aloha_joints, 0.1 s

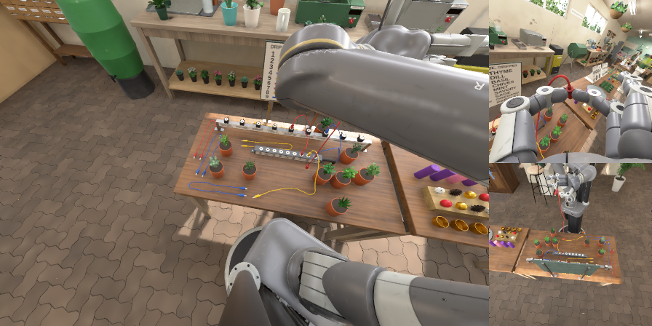R joints 74 28 146 123 134 -130 43, 458 117 678, 87 -45 -17, -40 -87 28, 6, tips 0 -17 159, 30 94 176, 0 12 160, -30 94 177. Torso joints 746. Base. Head 35 61. Camera -6 195 857, 40 28 -87, 57 -82 0
[1.285, 0.491, 2.548, 2.151, 2.341, -2.274, 0.746, 0.04, 0.000, -0.017, 0.159, 0.030, 0.094, 0.176, 0.000, 0.012, 0.160, -0.030, 0.094, 0.177, 0.746, 0.000, 0.000, 0.000, 0.612, 1.061]

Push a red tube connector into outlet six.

[1.160, 0.489, 2.515, 2.143, 2.316, -2.250, 0.805, 0.00, 0.000, -0.003, 0.151, 0.030, 0.094, 0.177, 0.000, -0.009, 0.147, -0.030, 0.094, 0.176, 0.746, 0.000, 0.000, 0.000, 0.612, 1.061]
